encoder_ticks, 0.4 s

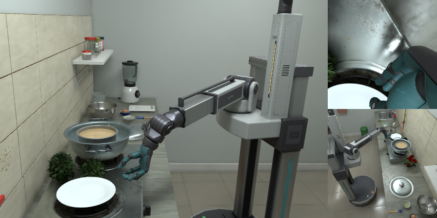R joints -37 86 213 -19 -62 -140, 748 406 191, 93 4 -38, -38 -2 -93, 20, tips 15 30 122, 21 65 123, 4 65 123, -12 65 120, -28 70 108. Torso joints 714. Base. Camera 920 1499 756, -27 -92 -28, -96 28 3
1630,3031,213,1829,1346,451,20,15,30,122,21,65,123,4,65,123,-12,65,120,-28,70,108,714,0,0,2048

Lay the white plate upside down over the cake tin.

1617,3012,218,1819,1394,440,20,15,30,122,21,65,123,4,65,123,-12,66,119,-28,70,108,714,0,0,2048
